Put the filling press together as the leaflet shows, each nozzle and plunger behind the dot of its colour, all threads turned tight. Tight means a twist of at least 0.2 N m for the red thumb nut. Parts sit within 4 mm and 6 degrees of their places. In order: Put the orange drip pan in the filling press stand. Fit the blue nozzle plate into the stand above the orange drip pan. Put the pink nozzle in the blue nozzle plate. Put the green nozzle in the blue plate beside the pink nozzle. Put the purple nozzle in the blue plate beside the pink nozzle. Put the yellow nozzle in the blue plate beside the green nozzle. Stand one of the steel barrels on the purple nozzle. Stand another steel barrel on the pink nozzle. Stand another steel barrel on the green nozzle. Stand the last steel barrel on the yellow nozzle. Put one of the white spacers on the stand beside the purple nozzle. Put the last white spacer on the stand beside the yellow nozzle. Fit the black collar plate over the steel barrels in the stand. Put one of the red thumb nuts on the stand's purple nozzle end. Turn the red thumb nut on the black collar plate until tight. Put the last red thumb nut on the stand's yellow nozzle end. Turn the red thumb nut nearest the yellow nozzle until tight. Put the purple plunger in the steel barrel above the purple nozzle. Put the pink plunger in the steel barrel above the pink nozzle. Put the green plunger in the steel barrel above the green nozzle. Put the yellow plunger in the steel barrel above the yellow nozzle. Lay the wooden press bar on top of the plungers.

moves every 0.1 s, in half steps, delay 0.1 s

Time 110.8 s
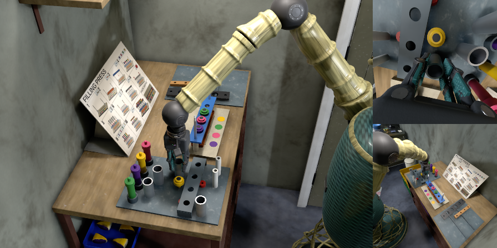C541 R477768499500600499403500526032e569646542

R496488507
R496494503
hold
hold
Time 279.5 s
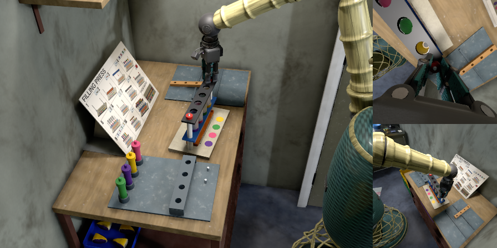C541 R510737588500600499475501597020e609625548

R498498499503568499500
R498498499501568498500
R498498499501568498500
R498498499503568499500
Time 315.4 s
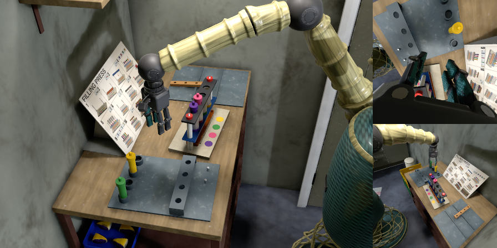C541 R462730510501600501431500573047e573640525

R432520416499504502500
R431520418499504502500
R431518418499504502500
R433518417e435574461
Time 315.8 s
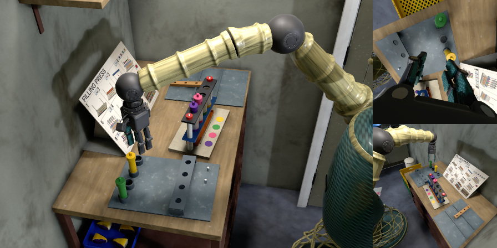C541 R446734492501600501434500575047e559653513

R438522421499502502500e437578473
R450530444e450566478
R469536465499502502500e466546491
R486530484499502502500e480526508
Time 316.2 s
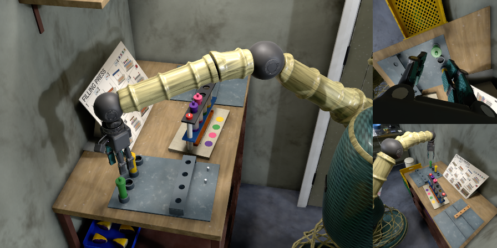C541 R431740473501600500435500576047e546669505

R497522496e490510515
R501512503
hold
hold
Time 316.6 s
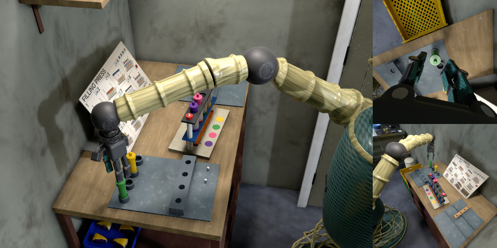C541 R429745471500600500436500577047e543673507

R500498500
hold
hold
hold
R499520502
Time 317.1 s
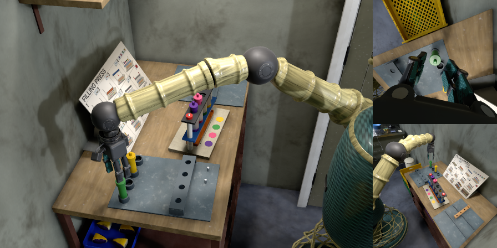C541 R429745471500600500436500577047e543673507

R499542502501500498500
R497548501
R498542499
R502532501
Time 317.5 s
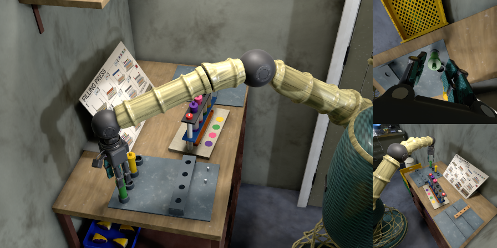C541 R429754472501600500436501577047e541675507

R502524501
R500516500
R500508500
R500502500
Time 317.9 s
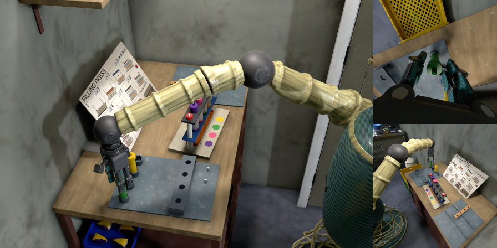C541 R429759472501600500436501577047e540677507

R500500500500500500476
hold
hold
hold
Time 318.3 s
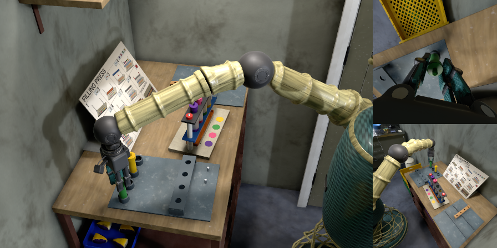C541 R429759472501600500436501577031e540677507

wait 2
R502474501500500500504
R504446502
R510418510
R519408524
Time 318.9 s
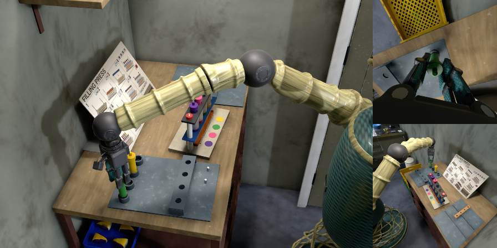C541 R429753472501600500436501577030e541675507

R532412542500498500500
R544426558
R554442569500498500500
R560456575501496498500
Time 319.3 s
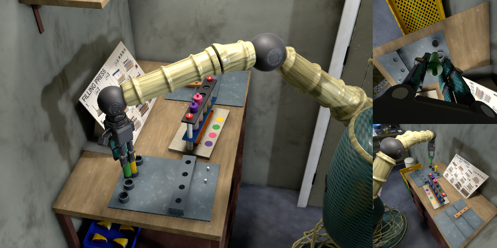C541 R436735481500600500435500576030e550662513

R561462578
R560462579501496498500e558448565
R561462580
R561462580498498499500
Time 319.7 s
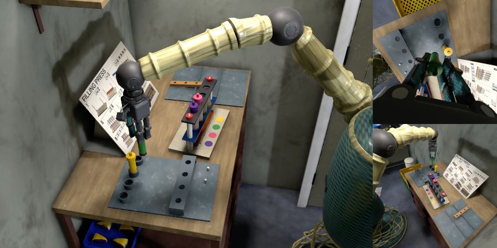C541 R449726497500600501433500574030e563649526

R561462578500496500500
R561462578501496498500
R562464579
R561464580501498498500
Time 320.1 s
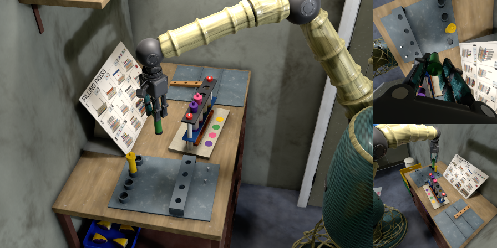C541 R463718515500600500431500573030e578639539

R561462580501496498500
R560462579
R560462579501498498500
R561462580501496498500
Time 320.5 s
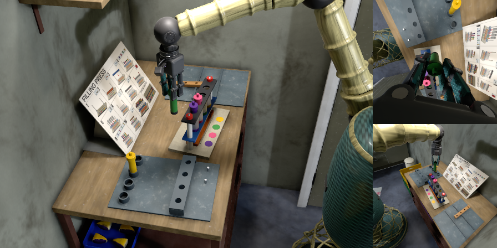C541 R477710532501600500430500571030e593633551

R562464579
R560466579500498500500
R559474577501496498500e563496552
R558488574e557500551
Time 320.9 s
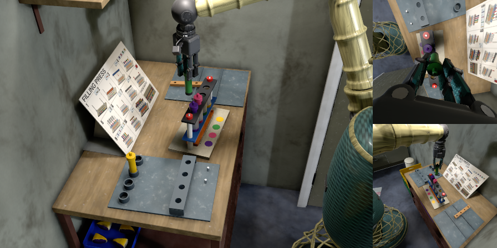C541 R489703548501600500428500570030e608630562

R547520561501498498500
R532546542
R516558525
R507554508
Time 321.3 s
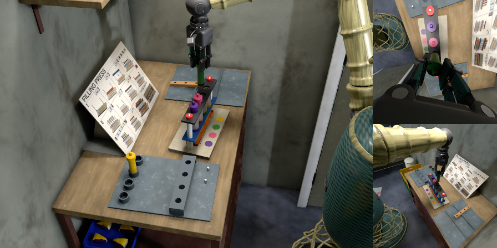C541 R501706563501600500427501568030e618630572

R502538501
R500522500
R500510500
hold
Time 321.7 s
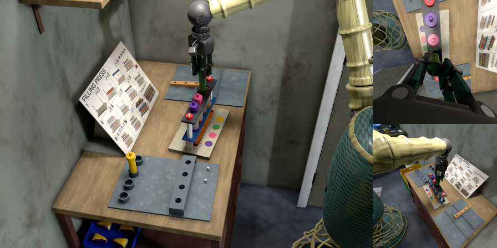C541 R502714565501600500427501568030e617631573

hold
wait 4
R501502498
R501506498501500503500
R499510497
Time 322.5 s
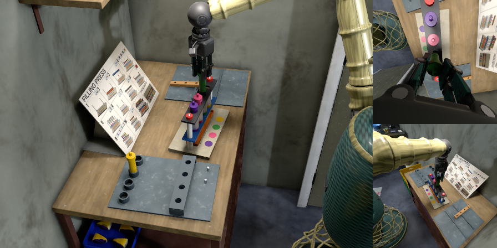C541 R502716565501600500427501568030e617631574

R502510496501500503500
R501510498
R500510500
R498510499
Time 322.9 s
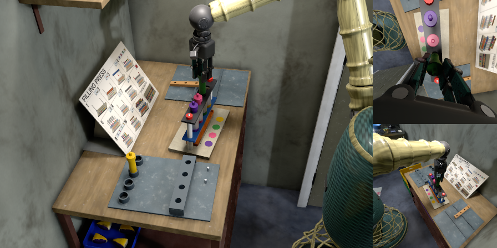C541 R502718564499600501427499568030e618631574

R499510497
R501510498
R501508498
R500506500
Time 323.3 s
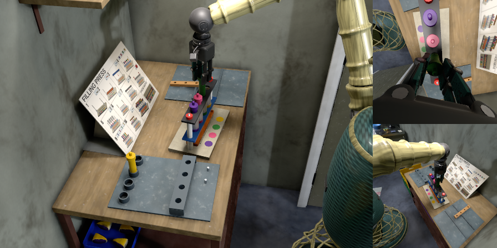C541 R502720564499600501427499568030e617632574

hold
hold
hold
R501522498
R501546498
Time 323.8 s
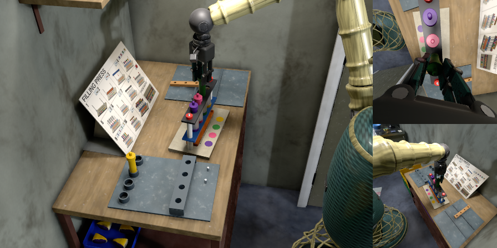C541 R502721564500600501427499568030e617632574

R500556500
R500554500
R500542500
R500530500
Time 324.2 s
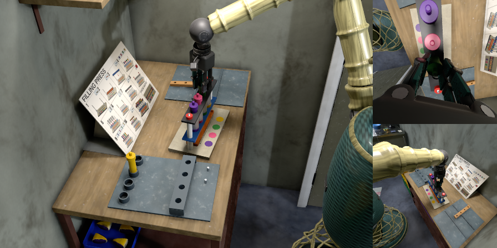C541 R502731564499600501427499568030e614633575

R500522500
R500514500
R500508500
hold
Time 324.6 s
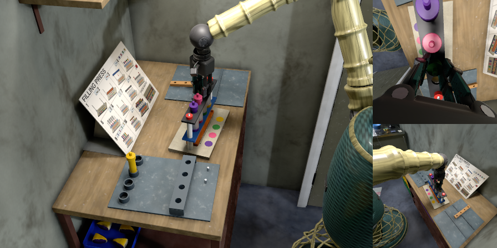C541 R502735564500600501427499568030e613634575

hold
R500500500
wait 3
R498500499500500500510
hold
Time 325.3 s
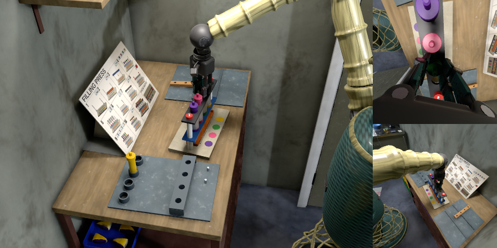C541 R502735564499600501427499568030e613634575

hold
hold
hold
hold
R501476498
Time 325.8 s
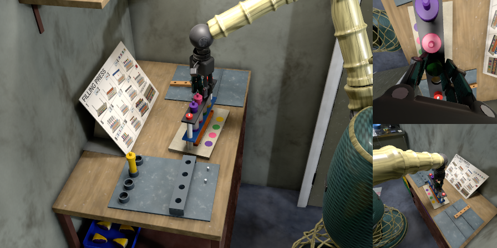C541 R502736564499600501427499568040e613634575

R501452498
R501438498
R497442496
R482460483
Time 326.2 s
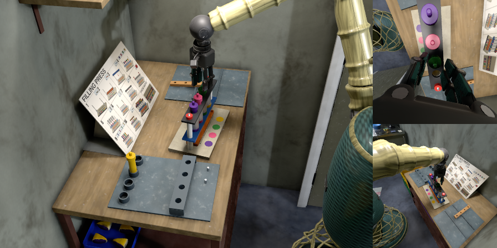C541 R502725564499600501427499568040e615632574

R466480466
R444494448
R428498432
R422500425500502500500
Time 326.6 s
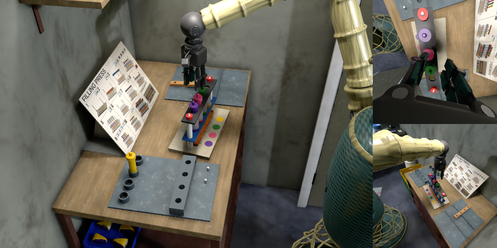C541 R492721556500600501427499568040e610632569

R422502425500502500507
R424504426
R421510426499502502500
R421520426e424530460
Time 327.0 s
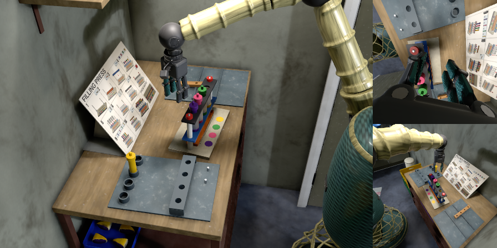C541 R475721539500600501427500569047e592635557

R425528428e424536460
R428538432497502501500e426538456
R429544433e427542454
R429548433e428546452
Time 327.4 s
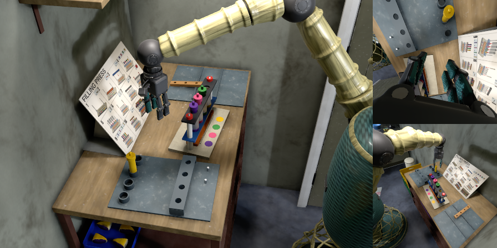C541 R458728524501600500429501570047e575642546

R431552434e430550453
R434550437
R436548441499502502500
R447540451
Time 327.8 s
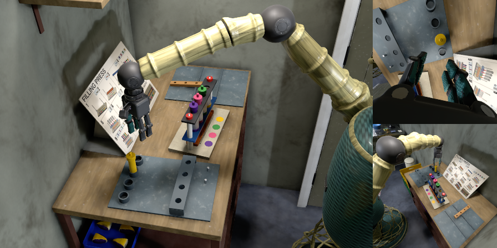C541 R445738511501600500429501570047e559654536

R461530463
R475518475
R485510485
R494506494
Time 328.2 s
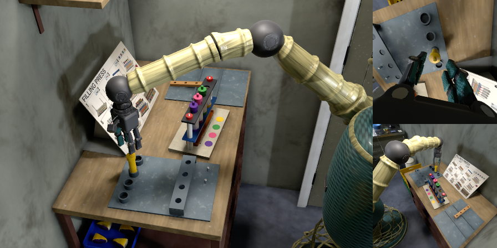C541 R436744502500600499429501571047e550663529

R498502499
hold
hold
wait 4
R503520499
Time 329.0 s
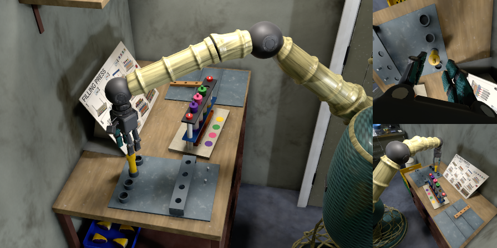C541 R435745501500600499429500571047e549663528

R503540499501500498500
R501548498
R501542498
R502532501
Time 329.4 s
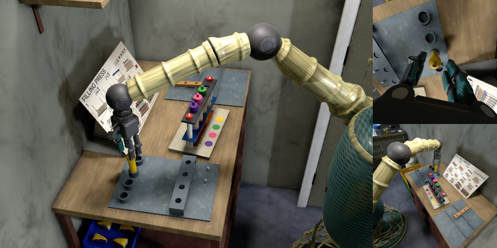C541 R435752501501600500429501571047e548665528

R502522501
R500516500
R501510498
R501504498
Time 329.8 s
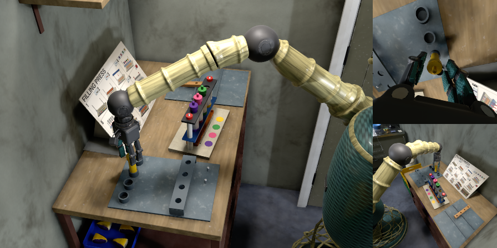C541 R435758501501600500429501571047e546667528

R500500500
R500500500500500500476
hold
hold
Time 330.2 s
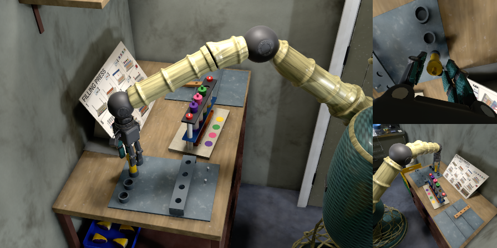C541 R435759501501600500429501571047e546667528

R500498500
hold
hold
hold
R500474500500500500504
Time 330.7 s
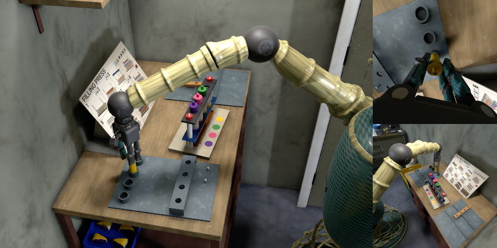C541 R435759501501600500429501571030e546667528

R504446502
R511418508
R519408519
R532412538
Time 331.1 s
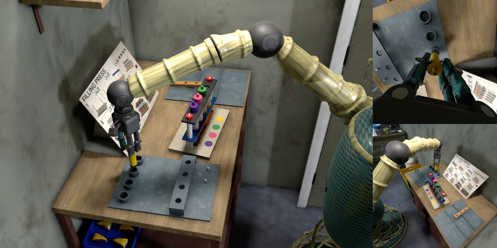C541 R436748502501600500429501571030e549663528

R548424550
R557438562e559448552
R564450568
R564458571501498498500
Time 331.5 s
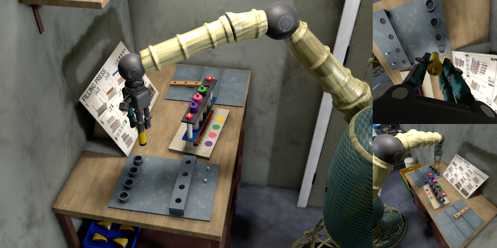C541 R448730514500600500429500571030e561652536

R567460570
R569460571
R568458572498498499500
R566458572
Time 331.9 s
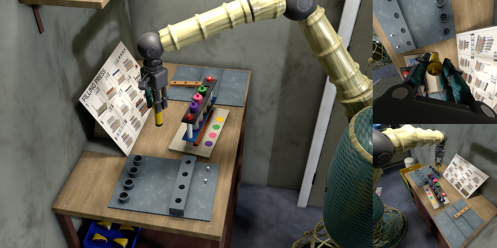C541 R462721530500600500428500570030e576641548

R566460572
R566460572
R566458572501498498500
R566458572
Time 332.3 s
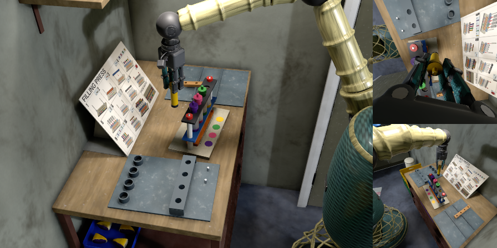C541 R477712546500600499428501569030e593635559

R567460570e571488545
R567460570e571492545
R566462572e569494541
R566470572501498498500
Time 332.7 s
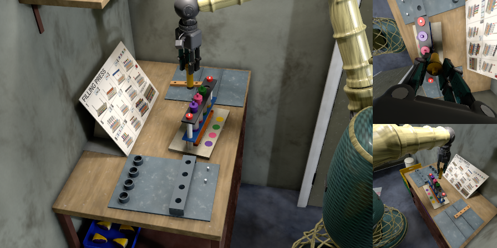C541 R492704562500600499427501569030e609632569

R562486567
R550516554
R536546539
R518558521
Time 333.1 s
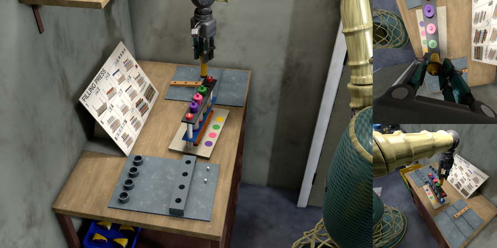C541 R505704575500600499427501568030e622632577

R505552507
R502538501
R501522498
R501508498
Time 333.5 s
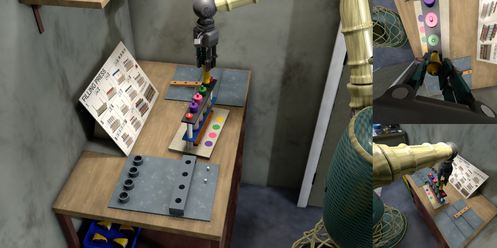C541 R506714577501600499427501568030e623633580

hold
hold
R500500500
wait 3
R499502497
